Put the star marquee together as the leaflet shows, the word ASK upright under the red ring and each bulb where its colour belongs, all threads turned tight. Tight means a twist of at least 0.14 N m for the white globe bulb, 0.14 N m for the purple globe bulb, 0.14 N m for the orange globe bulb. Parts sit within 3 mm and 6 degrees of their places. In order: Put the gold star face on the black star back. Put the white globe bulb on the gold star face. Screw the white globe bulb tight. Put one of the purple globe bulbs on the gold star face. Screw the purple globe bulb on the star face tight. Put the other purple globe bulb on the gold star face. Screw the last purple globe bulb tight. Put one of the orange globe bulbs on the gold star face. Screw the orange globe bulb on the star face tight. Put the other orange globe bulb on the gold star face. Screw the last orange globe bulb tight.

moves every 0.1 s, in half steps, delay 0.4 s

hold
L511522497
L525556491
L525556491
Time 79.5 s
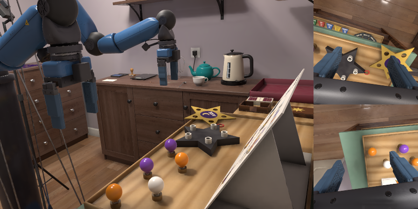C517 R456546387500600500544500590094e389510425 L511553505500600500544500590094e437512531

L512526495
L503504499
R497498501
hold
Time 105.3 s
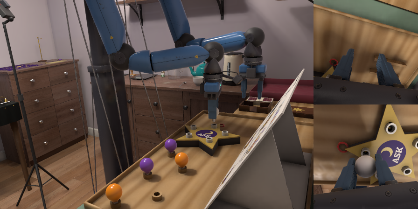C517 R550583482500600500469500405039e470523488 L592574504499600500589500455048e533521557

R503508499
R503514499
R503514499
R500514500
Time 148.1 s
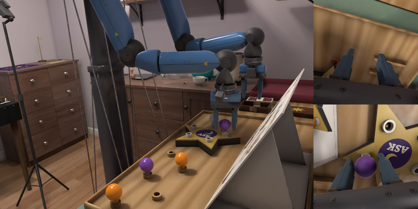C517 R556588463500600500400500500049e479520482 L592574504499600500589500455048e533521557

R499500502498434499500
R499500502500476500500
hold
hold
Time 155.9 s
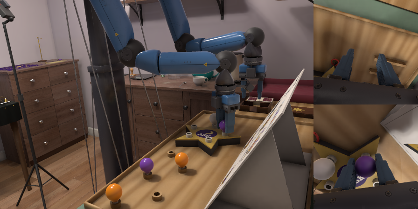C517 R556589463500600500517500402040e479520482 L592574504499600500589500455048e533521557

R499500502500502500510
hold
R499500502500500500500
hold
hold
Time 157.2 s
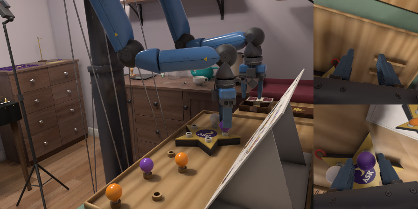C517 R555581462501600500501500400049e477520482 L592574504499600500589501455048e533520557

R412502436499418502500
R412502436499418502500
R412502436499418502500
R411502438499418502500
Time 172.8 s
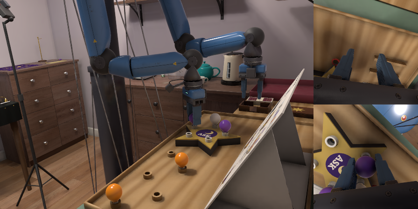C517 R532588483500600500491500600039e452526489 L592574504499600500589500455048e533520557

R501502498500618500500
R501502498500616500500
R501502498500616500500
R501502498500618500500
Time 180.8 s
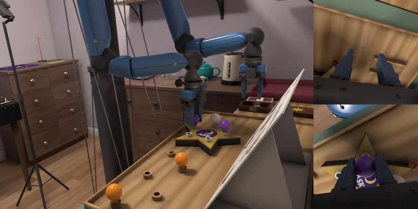C517 R532589483500600500586500551039e452526489 L592574504499600500589500455048e533521557

R500502500500618500500
R500502500500618500500
R500504500500618500500
R500504500500608500510
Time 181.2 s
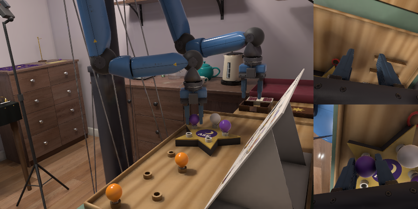C517 R532589483500600500594500465039e452526489 L592574504499600500589500455048e533521557

R500502500500566500500
R500502500500524500500
hold
hold
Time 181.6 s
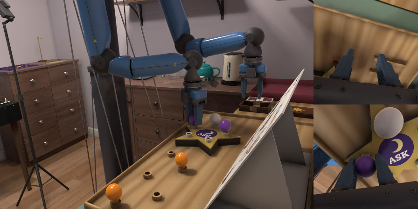C517 R532589483500600500532500405039e452525489 L592574504499600500589500455048e533520557

hold
R500500500500492500500
R500500500500458500500
R500498500500422500500
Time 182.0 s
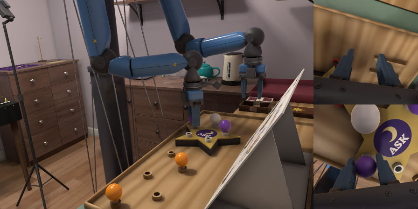C517 R532589483500600500512500401049e452526489 L592574504499600500589500455048e533521557

R500498500500406500500
R500500500500402500500
R500500500500402500500
R500498500500402500500
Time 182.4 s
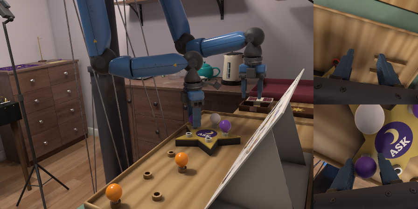C517 R532590483500600500534500406049e452526489 L592574504499600500589500455048e533521557

R500498500500402500500
R500500500500402500500
R500500500500402500500
R500500500500402500500
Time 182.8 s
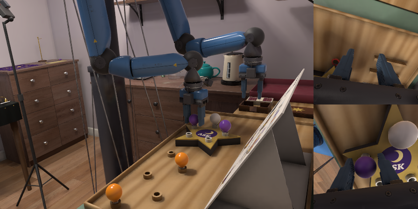C517 R532589483500600500589500454049e452526489 L592574504499600500589500455048e533521557

R500500500500402500500
R500498500500408500496
R499498502500444500500
R499500502500482500500
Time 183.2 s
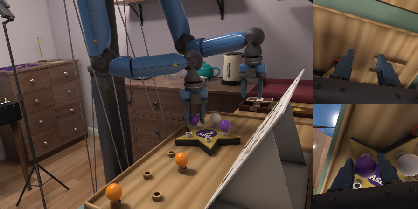C517 R532589483500600500596500527049e452526489 L592574504499600500589500455048e533521557

hold
R498500499500500500496
R500498500500500500496
R500500500500500500496
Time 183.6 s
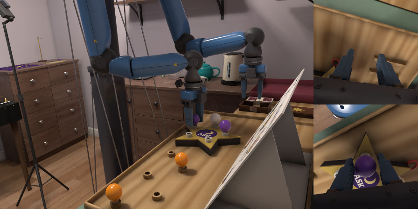C517 R532589483500600500570500572049e452526489 L592574504499600500589500455048e533521557

R500500500500500500496
hold
R500500500500500500496
hold
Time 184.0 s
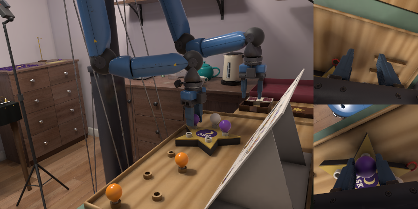C517 R532589483500600500569500572040e452526489 L592574504499600500589500455048e533521557

R500500500500500500506
R500500500500508500500
R500500500500542500500
R500500500500578500500
R500500500500594500500
R500500500500598500500
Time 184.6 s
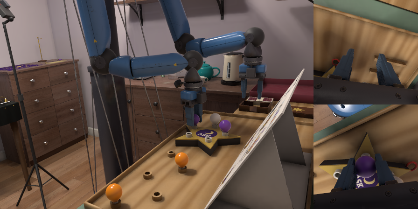C517 R532589483500600500571500570039e452526489 L592574504499600500589500455048e533521557

R500500500500598500500
R500500500500598500500
R500500500500598500500
R500500500500590500500
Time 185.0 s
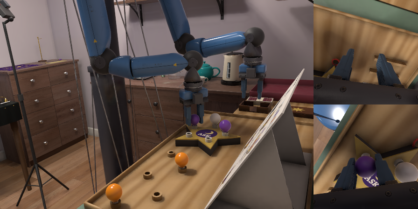C517 R532589483500600500599500512039e452526489 L592574504499600500589500455048e533521557

R500500500500556500500
R500500500500522500500
hold
hold
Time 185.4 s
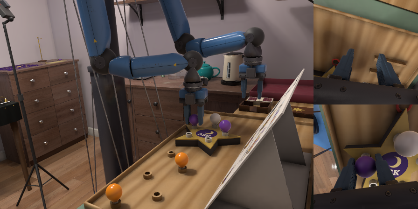C517 R532589483500600500582500443040e452526489 L592574504499600500589500455048e533521557

R500500500500542500500
R500500500500584500500
R500500500500596500500
R500500500500592500500
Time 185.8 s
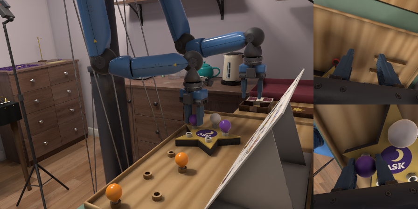C517 R532589483500600500577500436039e452526489 L592574504499600500589500455048e533521557

R500500500500558500500
R501500498500520500500
hold
hold
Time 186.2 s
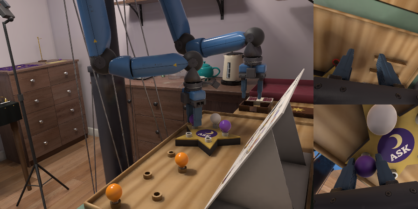C517 R532590483500600500522500402040e452526489 L592574504499600500589500455048e533521557

R501500498500500500510
hold
hold
hold
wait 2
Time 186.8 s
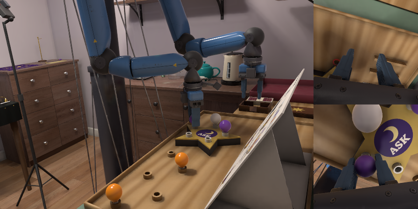C517 R532590483500600500513500401039e452526489 L592574504499600500589500455048e533521557

R499480502
R499448502
R495438484500484500507
R487454452500454500500
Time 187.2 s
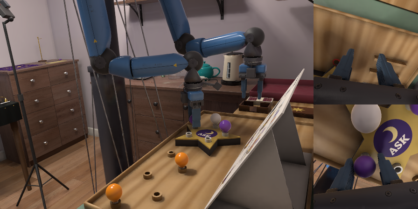C517 R532590482500600500513500401049e452526489 L592574504499600500589500455048e533521557

R479476428500430500500
R476492415500418500500
R476500413498412499500
R476502413497412501500
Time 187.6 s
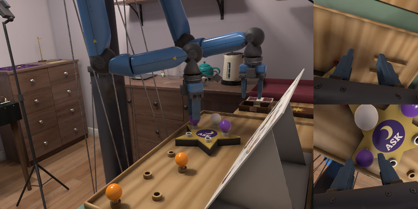C517 R531580480500600500523500403049e451526489 L592574504499600500589500455048e533521557

R476502413497412501500
R477502414499412502500
R477502414500412500500
R477502409498410499500
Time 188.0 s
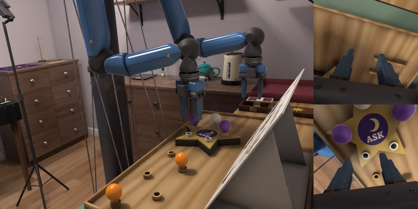C517 R526578461501600501576500435056e451526488 L592574504499600500589500455048e533521557

R476502408498410499500
R476504408497410501500
R475508410497410501500
R480518426497426501500
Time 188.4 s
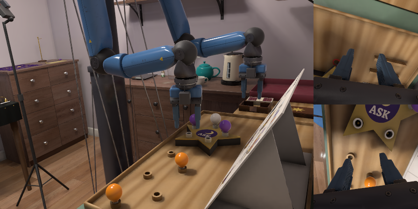C517 R521578442501600501600499496056e454525485 L592574504499600500589500455048e533521557

R488532458498458499500
R497532485500484500500
R499516497
R500502500497500501500
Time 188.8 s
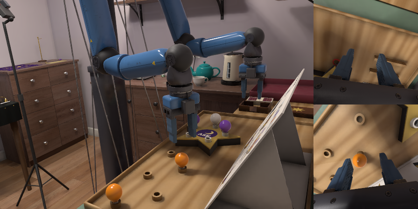C517 R516580423500600501581499559056e459524478 L592574504499600500589500455048e533521557

hold
hold
hold
R501530503
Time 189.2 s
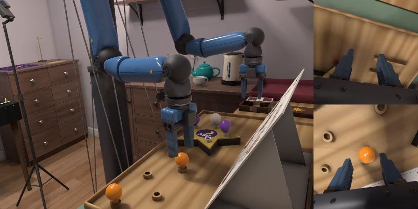C517 R515585419500600501573499569056e459524477 L592574504499600500589500455048e533521557

R502558505
R502556505
R501536503500500500496
R500518500
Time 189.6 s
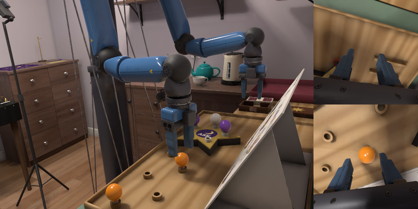C517 R515586419500600500573500569056e459524477 L592574504499600500589500455048e533521557

hold
R498498499500500500496
R499498502
R499500502500500500496
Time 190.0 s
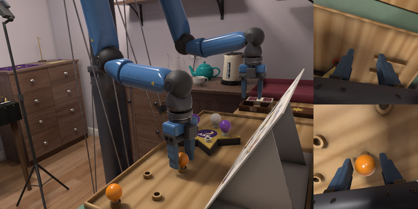C517 R515596420500600500573500569056e460524477 L592574504499600500589500455048e533521557

hold
R500500500500500500496
hold
R500498500500500500496
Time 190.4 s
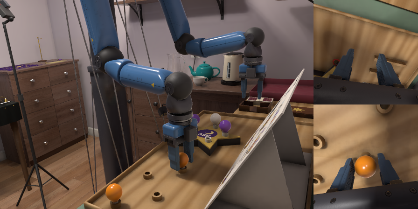C517 R515596420500600500573500569045e460524477 L592574504499600500589500455048e533521557

hold
R500500500500500500496
R500500500
R500498500500500500496
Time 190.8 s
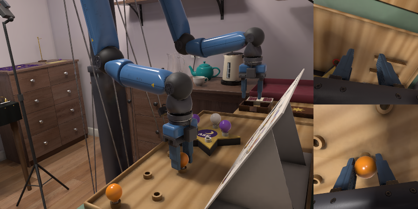C517 R515596420500600500573500569039e460524477 L592574504499600500589500455048e533521557

R500494500
R500476500500498500500
R499452502500490500500
R501434507500458500500
R502428517500424500500
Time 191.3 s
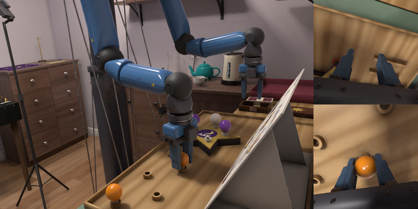C517 R515596420500600500573500569039e460524477 L592574504499600500589500455048e533521557

R506448532500402500500
R510478546500392500500
R512494554502388501500
R512498554502388501500
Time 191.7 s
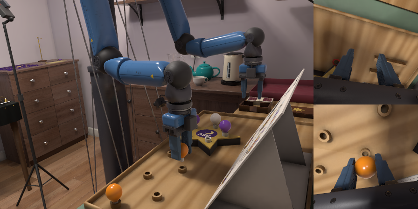C517 R515585421500600500555500583039e459524479 L592574504499600500589500455048e533521557

R512500554500390500500
R512500554501390498500
R512500556501390498500
R512500554500388500500
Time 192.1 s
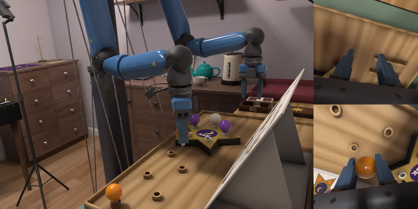C517 R517580431500600500477500597039e456525483 L592574504499600500589500455048e533521557

R512500554500388500500
R512498556502390501500
R512498554500390500500
R511500553501390498500
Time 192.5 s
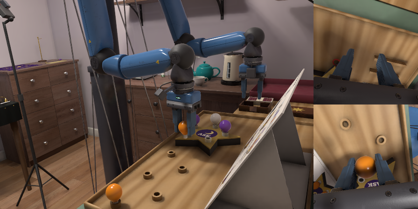C517 R520580443500600500412500547039e452525487 L592574504499600500589500455048e533521557

R509502552503394499500
R512504547502404501500
R507514533500432500500
R504520518501464498500
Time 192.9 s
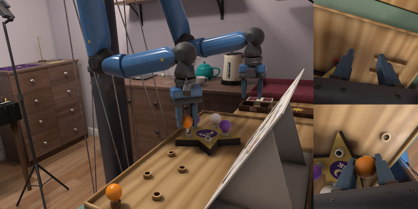C517 R523580455500600499407500464039e450526489 L592574504499600500589500455048e533521557

R502514505501486498500
R499504502500496500500
hold
R500500500
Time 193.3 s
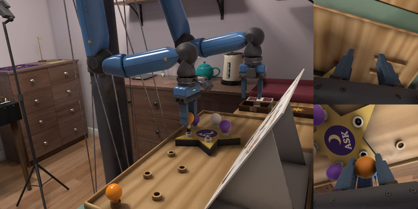C517 R525582464500600500444500417039e449526489 L592574504499600500589500455048e533521557

hold
hold
R499504502
R501510503
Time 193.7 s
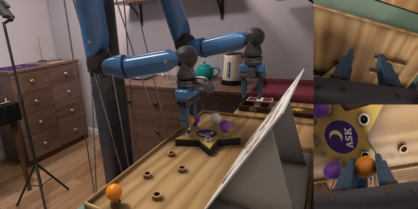C517 R525583464500600500447500415039e449526489 L592574504499600500589500455048e533521557

R499514502
R499514502
R500512500
R500512500500508500500
R500508500500550500500
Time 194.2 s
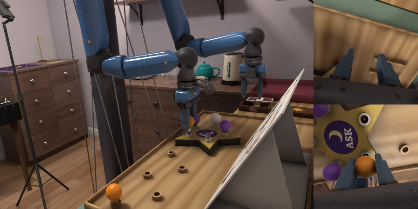C517 R525585465500600500447500415039e449526489 L592574504499600500589500455048e533521557

R500502500500594500500
R500500500500614500500
R500500500500616500500
R500500500500616500500
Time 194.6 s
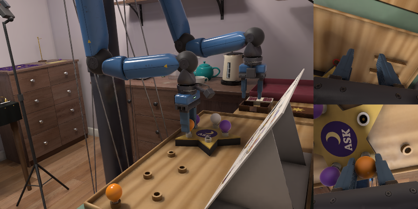C517 R525588465500600500434500425039e449526489 L592574504499600500589500455048e533520557

R500500500500618500500
R500500500500618500500
R500500500500618500500
R500500500500616500500
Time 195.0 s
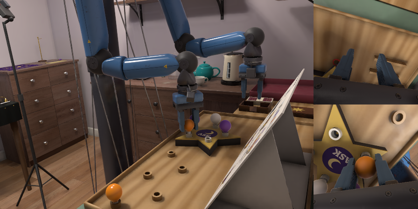C517 R525588465500600500400500502039e449526489 L592574504499600500589500455048e533521557

R500500500500616500500
R500500500500618500500
R500500500500618500500
R500500500500616500500
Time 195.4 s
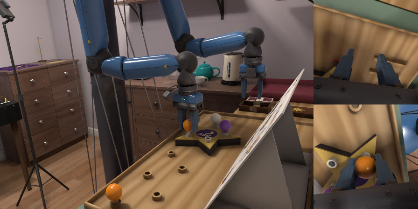C517 R525588465500600500440500580039e449526489 L592574504499600500589500455048e533521557

R500500500500616500500
R500500500500618500500
R500500500500618500500
R500500500500618500500
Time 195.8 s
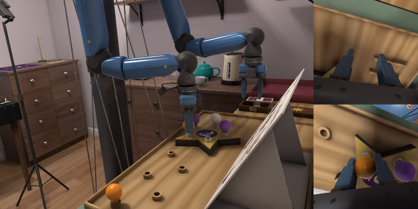C517 R525588465500600500524500597039e448526489 L592574504499600500589500455048e533521557

R500500500500618500500
R500500500500616500500
R500500500500616500500
R500500500500618500500
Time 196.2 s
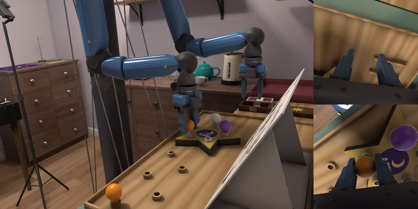C517 R525588465500600500591500541039e448526489 L592574504499600500589500455048e533521557

R500500500500618500500
R500500500500618500500
R500500500500618500500
R500500500500616500500
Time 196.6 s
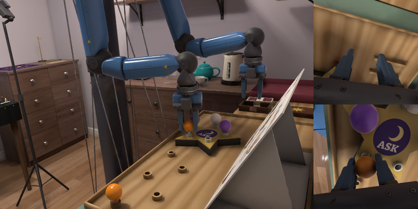C517 R525588465500600500589500455039e449526489 L592574504499600500589500455048e533521557

R500500500500608500500
R500500500500568500500
R500500500500524500500
hold
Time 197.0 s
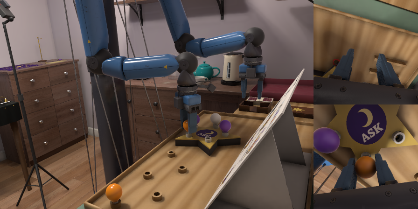C517 R525588465500600500521500402039e449526489 L592574504499600500589500455048e533521557

hold
R500500500500500500510
hold
hold
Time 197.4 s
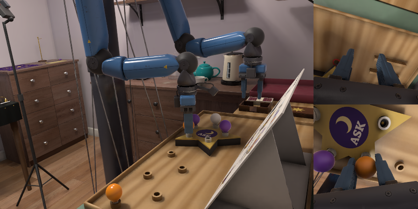C517 R525588465500600500490500400039e449526489 L592574504499600500589500455048e533521557

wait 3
R500500500500492500500
R500500500500452500500
R500500500500406500500
R500498500500386500500
